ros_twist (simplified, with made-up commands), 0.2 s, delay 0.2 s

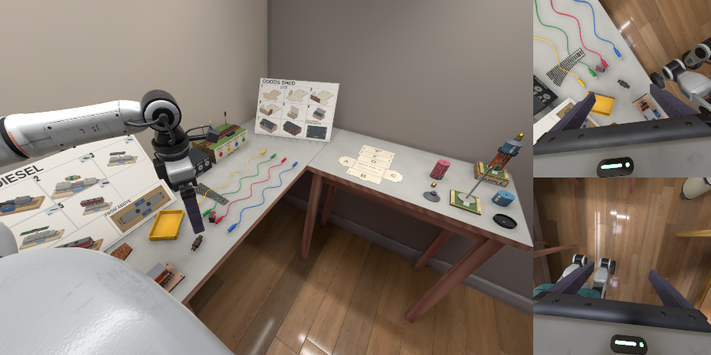R 345 -274 376, 0 0 -100, 0 -100 0, 128. L 329 436 140, 0 0 -100, -43 -90 0, 128. Base. Head 37 39. Camera 138 52 553, 62 47 -63, 60 -80 0

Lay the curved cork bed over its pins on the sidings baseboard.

right_twist: {linear: {x: 0.000, y: 0.000, z: 0.000}, angular: {x: 0.00, y: 0.00, z: 0.00}}
right_gripper: {position: 0.128}
left_twist: {linear: {x: -0.046, y: 0.181, z: -0.061}, angular: {x: 0.04, y: 0.00, z: 1.12}}
left_gripper: {position: 0.128}
cmd_vel: {linear: {x: 0.000, y: 0.000}, angular: {z: 0.00}}
head: {pan: 0.00, tilt: 0.00}
